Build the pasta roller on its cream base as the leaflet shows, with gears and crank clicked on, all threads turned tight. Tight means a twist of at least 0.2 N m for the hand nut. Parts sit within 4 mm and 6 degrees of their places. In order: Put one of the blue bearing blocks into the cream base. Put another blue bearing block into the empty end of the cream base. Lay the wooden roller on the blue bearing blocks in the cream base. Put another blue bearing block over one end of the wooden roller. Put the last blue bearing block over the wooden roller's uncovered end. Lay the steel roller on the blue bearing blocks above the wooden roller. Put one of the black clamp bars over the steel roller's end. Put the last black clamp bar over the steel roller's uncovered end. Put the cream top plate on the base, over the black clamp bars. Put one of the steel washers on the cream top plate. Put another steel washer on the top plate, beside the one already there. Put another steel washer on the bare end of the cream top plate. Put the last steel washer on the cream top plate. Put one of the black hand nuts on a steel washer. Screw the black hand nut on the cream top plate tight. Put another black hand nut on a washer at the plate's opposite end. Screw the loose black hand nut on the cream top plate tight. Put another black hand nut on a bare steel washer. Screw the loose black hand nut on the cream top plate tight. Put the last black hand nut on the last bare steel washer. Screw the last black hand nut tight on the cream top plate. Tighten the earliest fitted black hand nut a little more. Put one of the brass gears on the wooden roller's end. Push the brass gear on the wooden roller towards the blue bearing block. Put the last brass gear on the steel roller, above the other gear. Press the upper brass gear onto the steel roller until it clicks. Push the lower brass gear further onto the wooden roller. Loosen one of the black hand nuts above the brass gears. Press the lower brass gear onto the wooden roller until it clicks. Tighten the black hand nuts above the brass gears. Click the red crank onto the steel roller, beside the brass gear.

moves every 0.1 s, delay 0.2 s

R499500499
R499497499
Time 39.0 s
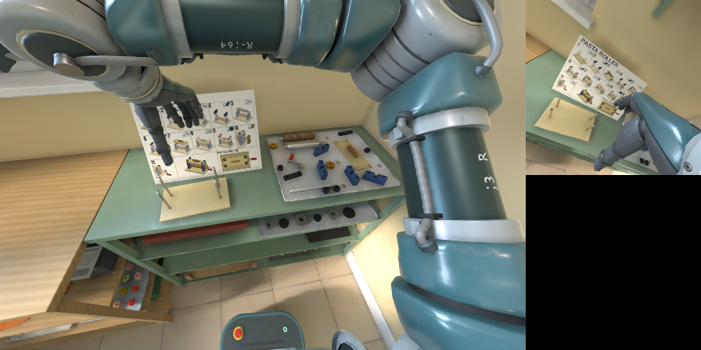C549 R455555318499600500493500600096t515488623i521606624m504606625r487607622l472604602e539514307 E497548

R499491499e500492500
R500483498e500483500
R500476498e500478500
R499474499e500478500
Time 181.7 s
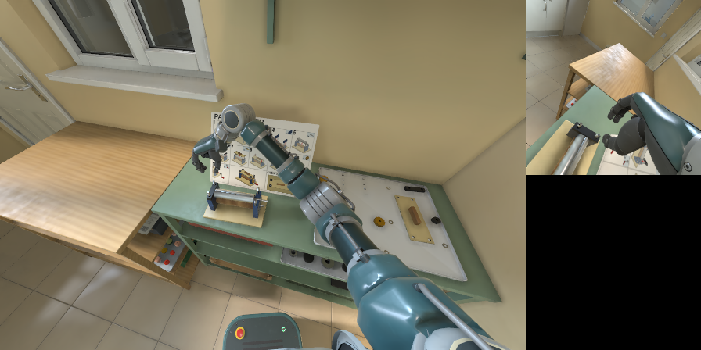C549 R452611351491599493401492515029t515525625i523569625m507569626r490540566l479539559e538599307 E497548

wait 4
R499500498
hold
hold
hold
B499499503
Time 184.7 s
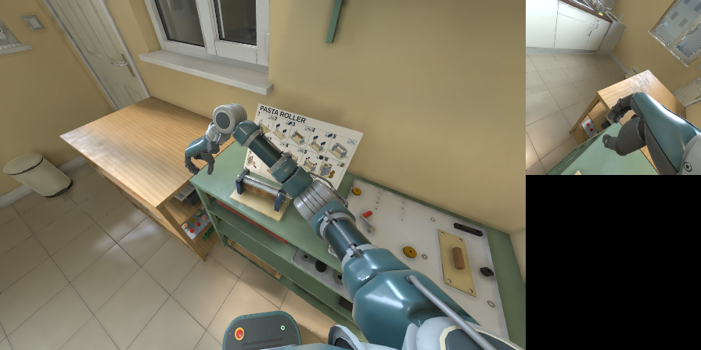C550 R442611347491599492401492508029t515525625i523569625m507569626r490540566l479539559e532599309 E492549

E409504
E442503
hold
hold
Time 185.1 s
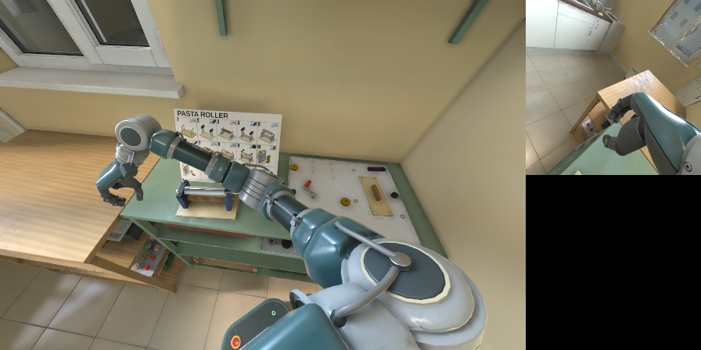C551 R397610311496599489407492464029t515525625i523569625m507569626r490540566l479539559e494599315 E467550

hold
hold
hold
hold
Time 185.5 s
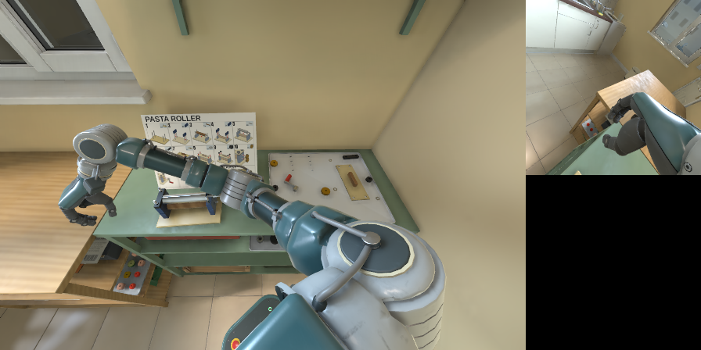C551 R390610301497599489411492455029t515525625i523569625m507569626r490540566l479539559e485599314 E461550

R511499503500501500500t500502500i500499501m500498500
R525499509501503500500t500505499i500499500m499497499r500500499
R539499516501505499500t500501500i500499500m500499500r499500500e535507517
R548498520500506499500e543506519
R552498522500506499500
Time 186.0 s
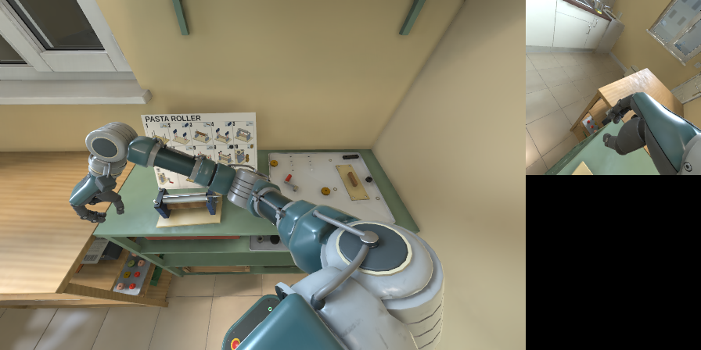C551 R397610304496599490410492458025t515528624i523568625m506567625r490540566l479539559e490600316 E461550

R553497523500506499500
R554497523500507499500r501500500
R554498523501507498500
R554498522501506498500
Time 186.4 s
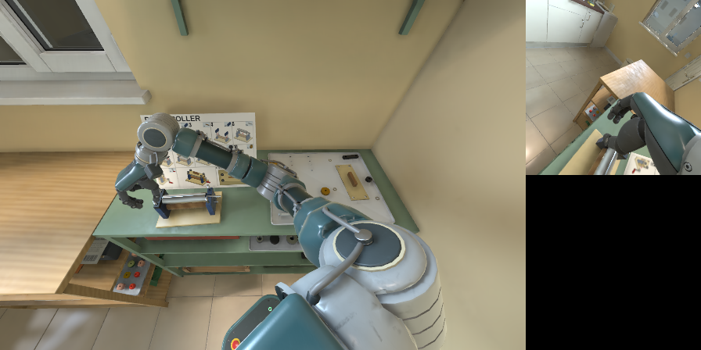C551 R419609314496599490406493467026t515526625i523568625m507568626r489540566l479539559e509604324 E461550

R553498523500507498500
R553499523500508499500
R553501523501509499500
R553504522501510498500
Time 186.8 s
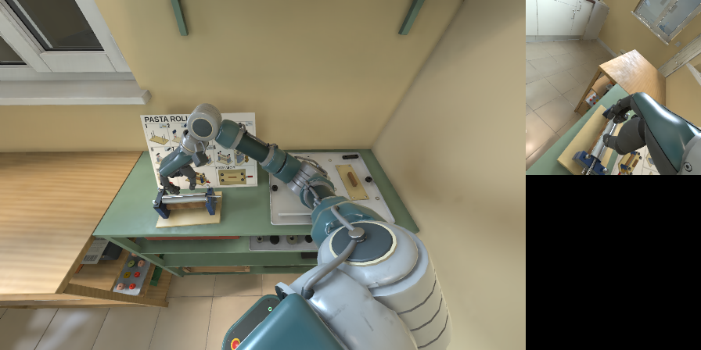C551 R442608325497600491403495477026t515526625i523568625m507568626r490540566l479539559e532604326 E461550

R553506522501512498500e555492488
R553508523501514498500e555490484
R552509523502515498500e555487480
R552510522502516498500
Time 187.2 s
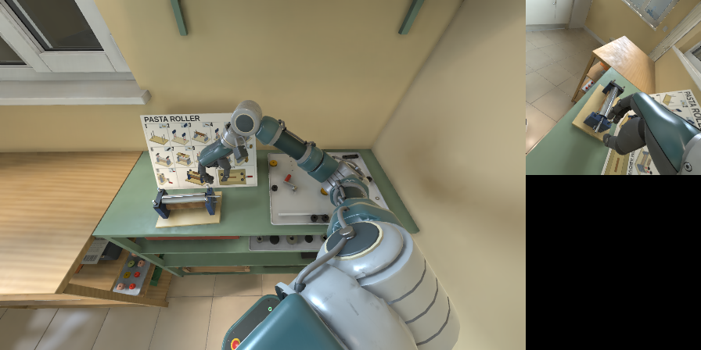C551 R465610336497600494400497494026t515526625i523568625m507568626r490540566l479539559e556601323 E461550

R551511522502516497500
R551511522502516497500e543483473
R551511522502516498500e534494470
R551511523502516498500e525505469
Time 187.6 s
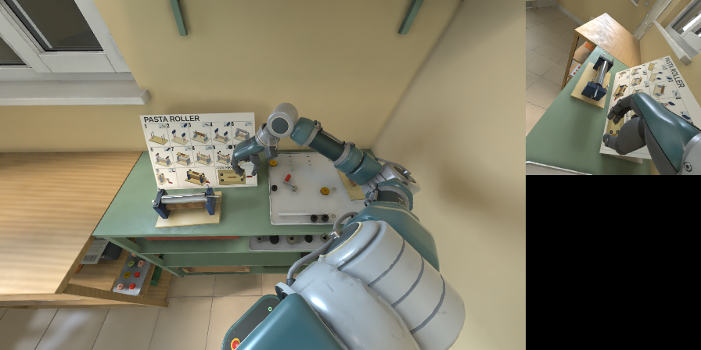C551 R487615347499600497402500518026t515526625i523568625m507568626r490540566l479539559e579594314 E461550

R551511523502516498500e515513470
R551511523501516498500
R552512523501516498500
R552512524502516497500
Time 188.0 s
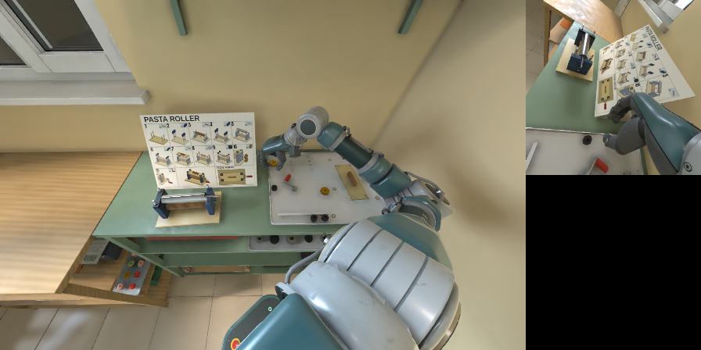C551 R510619358500600499409501541026t515526625i523568625m507568626r490540566l479539559e590595302 E461550

R552512524502516497500
R552512524502516498500
R552512523502516498500
R552512523502517497500
